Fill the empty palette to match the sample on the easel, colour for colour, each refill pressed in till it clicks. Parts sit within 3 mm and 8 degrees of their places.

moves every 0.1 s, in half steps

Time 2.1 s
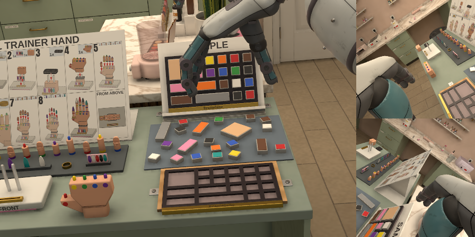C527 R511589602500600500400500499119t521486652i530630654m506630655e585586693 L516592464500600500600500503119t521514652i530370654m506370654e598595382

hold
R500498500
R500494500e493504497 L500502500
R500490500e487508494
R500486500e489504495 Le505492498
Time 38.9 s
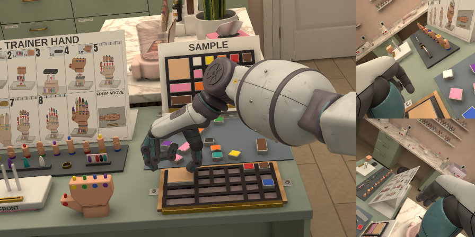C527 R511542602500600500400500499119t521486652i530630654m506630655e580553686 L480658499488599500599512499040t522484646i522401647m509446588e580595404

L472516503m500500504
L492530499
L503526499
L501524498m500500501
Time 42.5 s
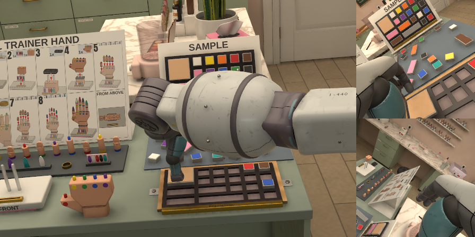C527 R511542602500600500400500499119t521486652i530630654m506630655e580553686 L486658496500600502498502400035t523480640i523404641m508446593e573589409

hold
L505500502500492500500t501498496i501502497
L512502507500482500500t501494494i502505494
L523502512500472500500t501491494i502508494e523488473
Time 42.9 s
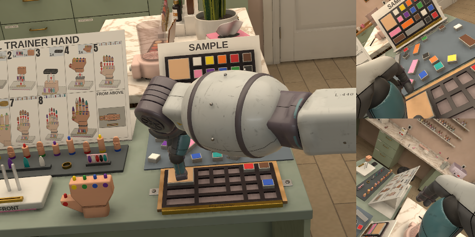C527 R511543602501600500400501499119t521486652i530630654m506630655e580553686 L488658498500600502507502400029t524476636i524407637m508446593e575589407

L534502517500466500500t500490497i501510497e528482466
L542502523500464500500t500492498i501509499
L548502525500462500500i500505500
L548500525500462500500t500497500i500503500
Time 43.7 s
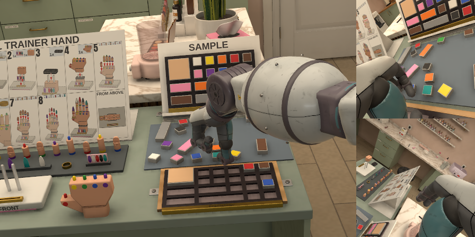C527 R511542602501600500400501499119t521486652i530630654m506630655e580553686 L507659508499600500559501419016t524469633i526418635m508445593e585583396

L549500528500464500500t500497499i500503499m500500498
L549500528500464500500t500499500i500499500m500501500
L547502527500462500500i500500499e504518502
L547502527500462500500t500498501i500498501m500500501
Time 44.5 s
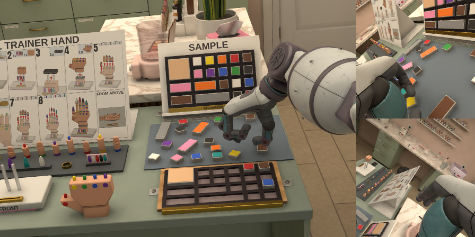C527 R511542602500600500400500499119t521486652i530630654m506630655e580553686 L528659520499600501593501464013t524466633i526418636m508446593e586593398

L546502529498464499500e470530535
L543504525498464499500e467530540
L537506520498464499500e468532543
L524508515496470498500
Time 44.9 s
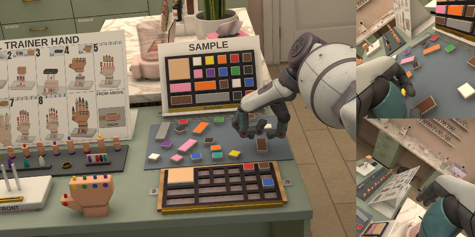C527 R511542602500600500400500499119t521486652i530630654m506630655e580553686 L536660525499600501599501490013t524466633i526418636m508446593e580600406

L516510509496478498500
L507508505
hold
hold
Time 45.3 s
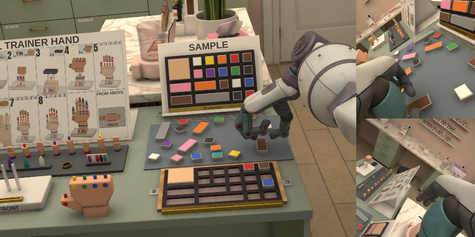C527 R511542602500600500400500499119t521486652i530630654m506630655e580553686 L538661526499600500600501497013t524466633i526418636m508446593e578603410

hold
L494510499500498500500
L487520499
L492522499
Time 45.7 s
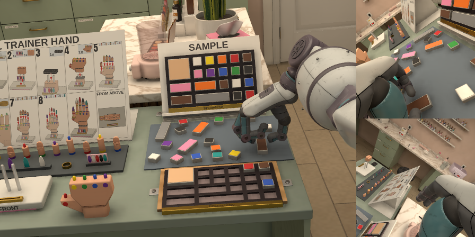C527 R511542602500600500400500499119t521486652i530630654m506630655e580553686 L536664526499600500600501498013t524466633i526418636m508446593e578605410

L498516499
L500508500
hold
hold
Lt500497500i500504500
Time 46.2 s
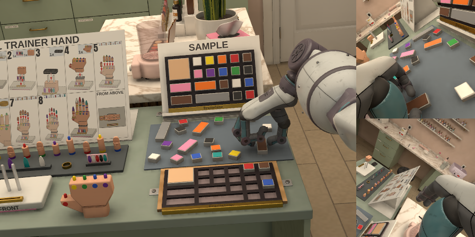C527 R511542602500600500400500499119t521486652i530630654m506630655e580553686 L536665526499600500600501498013t524466633i526418636m508446593e578606411

Lt500495500i500505500
Li500506500
Li501506500
Lt500503500i500503500
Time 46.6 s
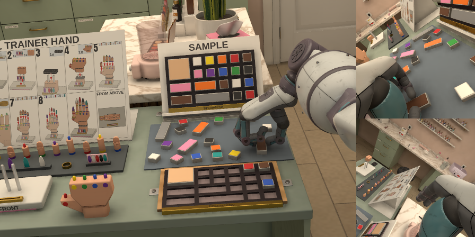C527 R511542602500600500400500499119t521486652i530630654m506630655e580553686 L536665526499600500600501498007t524462634i526423636m509446593e578606410

Lt500501499i500502498
Lt501498498i501503497m500500496
hold
L500496500t501496499i501504499m500500496
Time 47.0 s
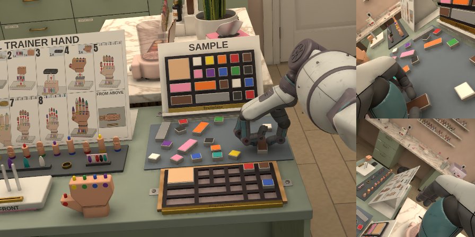C527 R511542602500600500400500499119t521486652i530630654m506630655e580553686 L536665526499600500600501498008t524464633i527424635m509446590e578606410

L500488500t500496499m500500496
L497478497500504500500m500500496
L492466492500512500500t500495498i500505498m500500496e502468481
L483466484500522500500m500500496e512456468
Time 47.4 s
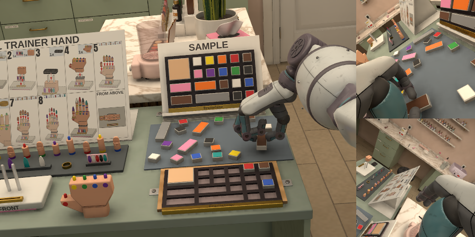C527 R511542602500600500400500499119t521486652i530630654m506630655e580553686 L535661525499600500600501494008t524464633i527425635m509446585e578602409

L474478475501530498500
L465488465501534498500m500500496
L457492457503536499500
L455496454503536499500
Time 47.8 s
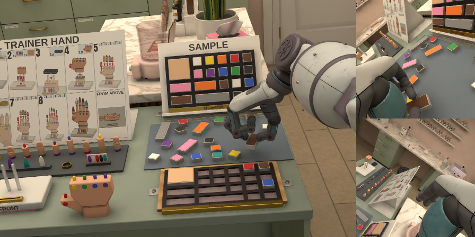C527 R511542602500600500400500499119t521486652i530630654m506630655e580553686 L528657518500600499595500469008t524464633i526425635m509446580e585594399

L453498453503536499500m500499498
L452500455503536499500e530462467
L452500455502536501500e522462475
L452498455502536501500
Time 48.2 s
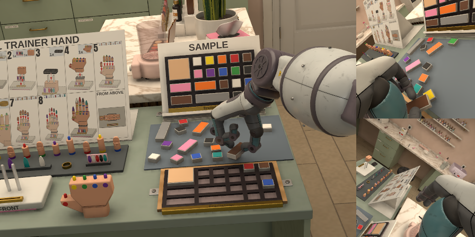C527 R511542602500600500400500499119t521486652i530630654m506630655e580553686 L518657509500600499583500445008t524464633i526425635m509445578e591586392

L453500453503536499500
L451500452503534499500
L451500452502534501500
L450498454500536500500
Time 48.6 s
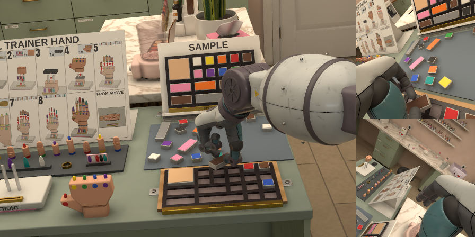C527 R511542602500600500400500499119t521486652i530630654m506630655e580553686 L508657499500600500566500425009t524464633i526425635m509445578e593581390

L452500455500536500500
L451500457500536500500
L452502455500536500500
L454504456500536500500e477508518
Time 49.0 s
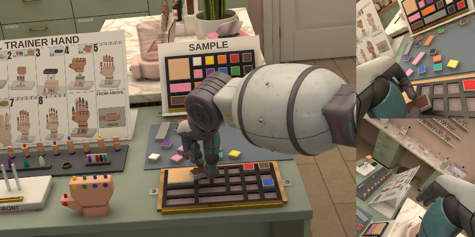C527 R511542602500600500400500499119t521486652i530630654m506630655e580553686 L497657489500600500543500410009t524464633i526425635m509445578e590582392

L454504456500534500500
L455506458498534499500
L460512463498536499500
L469518471498532499500
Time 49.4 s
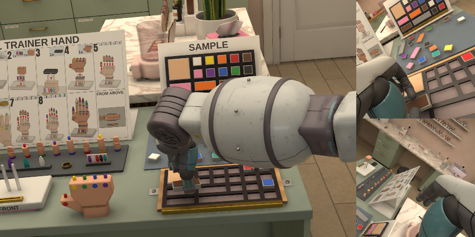C527 R511542602500600500400500499119t521486652i530630654m506630655e580553686 L488658480500600500517500402009t524464633i526425635m509445578e583585398

L480526480498526499500
L490524489498516499500
L496512498499508502500
L500502500499502502500
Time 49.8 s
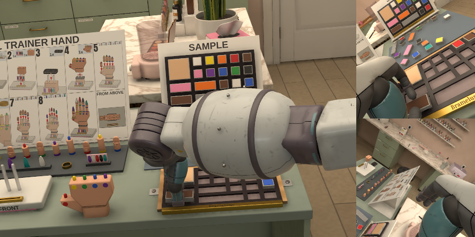C527 R511543602500600500400500499119t521486652i530630654m506630655e580553686 L485663477500600500504500400008t524464633i526425635m509445578e580588402

hold
hold
L500504500498496495500
L498506499500496491500e490494509
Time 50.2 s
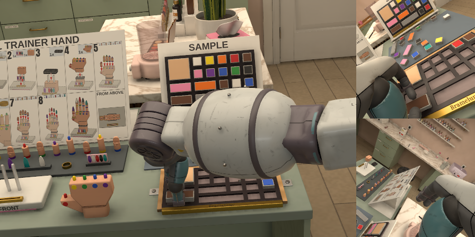C527 R511542602500600500400500499119t521486652i530630654m506630655e580553686 L486663477501600499505499400008t524464633i526425635m509445578e579588402

L497508501501498494500
L499508502t500496499i500504499
Lt500499500i500501500
Lt500501500i500499500
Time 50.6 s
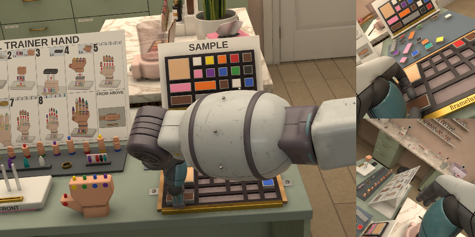C527 R511543602501600500400501499119t521486652i530630654m506630655e580553686 L485664477504600500506500400008t524464633i526425636m509445578e578588403

L500500500
Lt500502500i500498500
Lt500503500i499494500m500501505
Lm500500507
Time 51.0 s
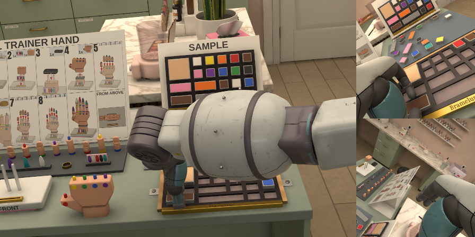C527 R511542602500600500400500499119t521486652i530630654m506630655e580553686 L485664477504600500506500400012t524466633i526422636m509445579e578588403

Lt500501500m500500507
L500498500t500499500m500500508
L499490502506500501500m500500507
L500484504513498501500m500501506
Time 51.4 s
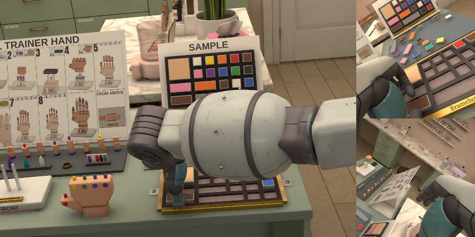C527 R511542602500600500400500499119t521486652i530630654m506630655e580553686 L485663477504600502506501400014t524466633i526418636m509445590e578588403

L502488516517498505500m500500503
L502498525518500508500
L501518518513500506500
L501534507
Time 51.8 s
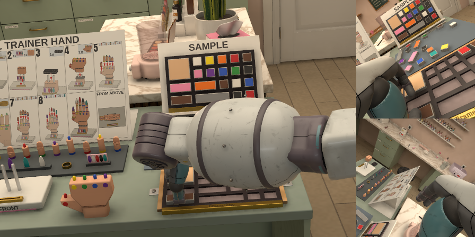C527 R511542602500600500400500499119t521486652i530630654m506630655e580553686 L486663482500599513506513401013t524466633i526418636m509446593e581592402

L499528502
hold
hold
Lt501502503
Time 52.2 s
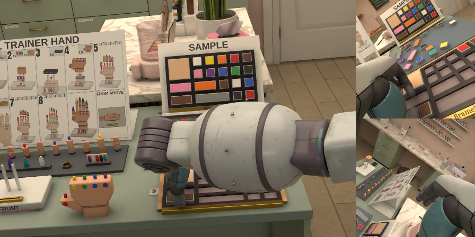C527 R512542602500600500400500499119t521486652i530630654m506630655e580553686 L485664481499599512506512401012t523464631i526418636m509446593e581593402

L500518504
L500500504t501502504e500496500
L499482506503502499500e498488499
L494476513500506500500t501502503
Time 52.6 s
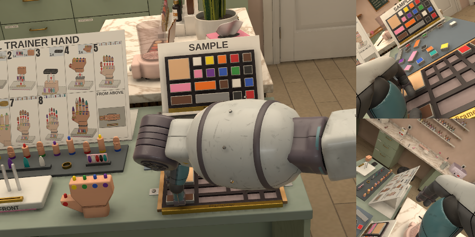C527 R511542602500600500400500499119t521486652i530630654m506630655e580553686 L485663482500599513506513401014t524466634i526418636m509446593e581591402

L490478522498512499500t500500501
L483484543496518500500t500499499
L475492563493522501500
L467498581493526501500e429496578
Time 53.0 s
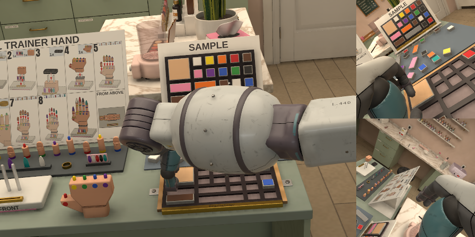C527 R511542602500600500400500499119t521486652i530630654m506630655e580553686 L482659490501600510493510401014t525466634i526418636m509446593e573591410

L461500590493526501500e423492591
L459500593491524500500e428494600
L462498592490524502500e433494604
L468500584492526503500e443494602
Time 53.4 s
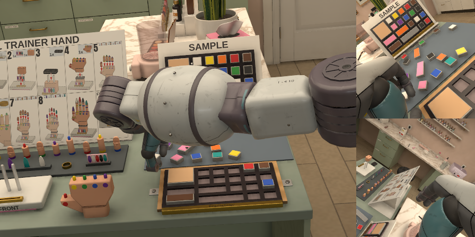C527 R511542602500600500400500499119t521486652i530630654m506630655e580553686 L473659510502600504474505403013t525466634i526418636m509446593e557590431

L473504571492524503500e453494593
L478504549494520504500e466494573
L486506531497514503500
L496506514497508501500
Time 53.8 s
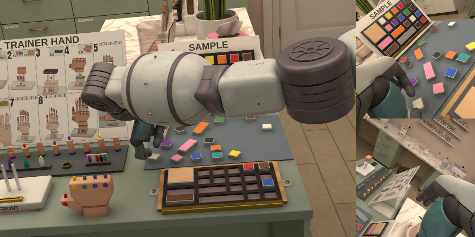C527 R511542602500600500400500499119t521486652i530630654m506630655e580553686 L469660521501600500460500408013t525466634i526418636m509446593e549589448

hold
hold
hold
L502514505
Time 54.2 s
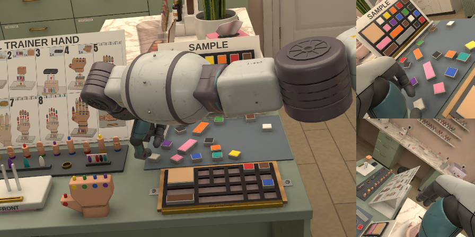C527 R511542602500600500400500499119t521486652i530630654m506630655e580553686 L469660522500600500458500409013t525466634i526418636m509446593e549589449

L506526511
L505528509
L501516503
L500506500
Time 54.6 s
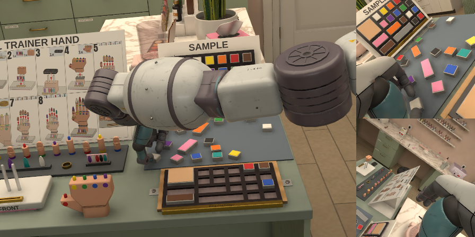C527 R511542602500600500400500499119t521486652i530630654m506630655e580553686 L469665523501600499458500409013t525466634i526418636m509446593e549592450

hold
Lt499499500i500502500
Lt500495500i501506500
hold
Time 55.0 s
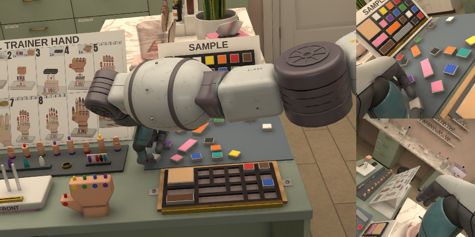C527 R511542602500600500400500499119t521486652i530630654m506630655e580553686 L470665524500600499459500409009t524463634i526422636m509446593e549592450

Li501506499
Lt500501499i500503499
Lm500500499
Lt500499498m500500496
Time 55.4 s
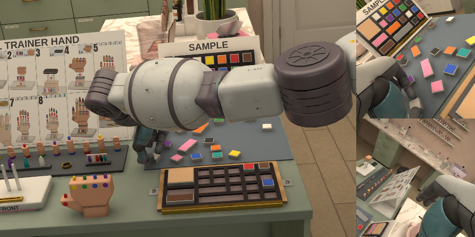C527 R511542602500600500400500499119t521486652i530630654m506630655e580553686 L470665523500600499459500409008t524464633i526424635m509446592e549592450

L500494500t500497499i500503499
L503484499t500496499m500500496
L509470493500492500500m500500496
L522464485500486500500i501504499m500500496e518478443
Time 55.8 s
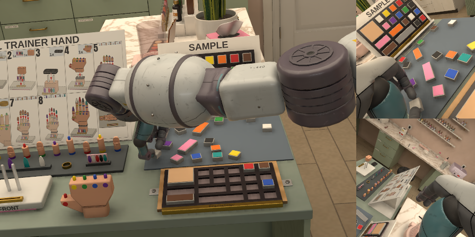C527 R511543602501600500400501499119t521486652i530630654m506630655e580553686 L471661523500600499462499407008t524463633i526424636m509445587e550590447

L540470467502478501500m500500496e534480412
L561484455502472501500e552490390
L577494444503470499500e568494379
L587502440503470499500
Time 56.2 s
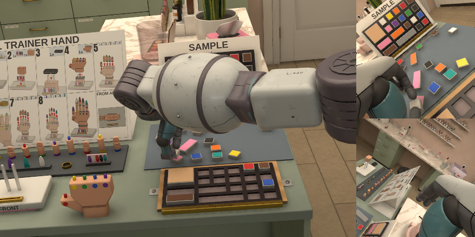C527 R511543602501600500400500499119t521486652i530630654m506630655e580553686 L484658513499600499482499402008t524463633i527425636m509445584e560587425

L582506442501470498500
L572512451501470498500
L549522467503476499500
L528528480503482499500e532500466
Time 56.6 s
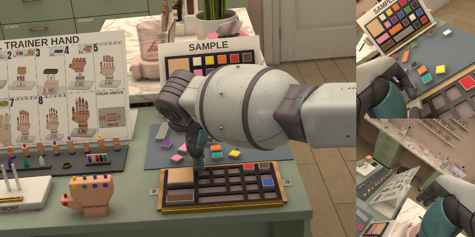C527 R511542602500600500400500499119t521486652i530630654m506630655e580553686 L498661504499600500501500400008t524463633i527425636m509445583e575587406

L513520490e515500485
L503506497501498498500
hold
hold
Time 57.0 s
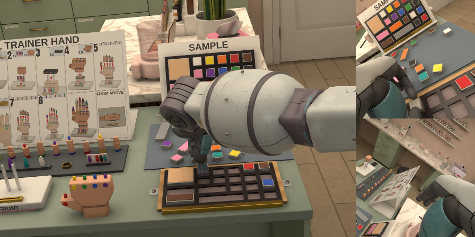C527 R511543602501600500400501499119t521486652i530630654m506630655e580553686 L499663503500600500504500400008t524463633i527425636m509445583e577587404

L500502500500496500500
L502504501501492498500
L502506501
L500508500500498500500t501498499i500503498
